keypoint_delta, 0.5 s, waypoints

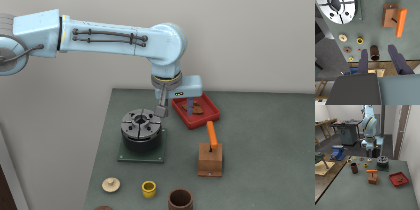R -15 841 896, 0 100 1, 100 0 6, 44. Camera 1058, -3 68 74, 100 5 0

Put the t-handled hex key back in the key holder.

done
